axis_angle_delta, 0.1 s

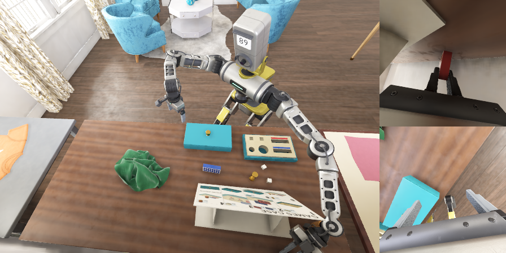R 472 -123 934, 0 0 -100, 0 -100 0, 110. L 554 655 829, 84 -13 -53, 15 99 0, 19. Base. Camera 776 415 1674, -33 -47 -82, -76 65 -6

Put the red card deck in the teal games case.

left position: -0.2 0.1 0.4; gripper: 1.4
base: 0.0 0.0 0.0
